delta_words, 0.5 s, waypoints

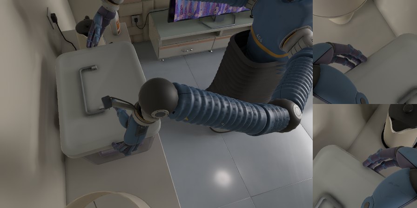R -238 551 629, -27 56 -78, -44 65 62, 116, tips 15 -27 139, 23 109 142, 9 115 140, -8 115 136. L -113 555 281, -56 63 54, -6 -68 73, 116, tips 15 27 139, 24 -110 142, 8 -117 141, -9 -116 136. Camera 1660, 2 84 54, 100 -2 0

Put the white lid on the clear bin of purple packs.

R right 6 down 10 near 17 tipnear 3 ccw 1 tipright 2 close 8t500500500i500505499m493469505r494483504 L left 8 down 8 away 15 tipaway 4 cw 1 tipleft 1 close 9t500500500i497501501m496536500r498516503
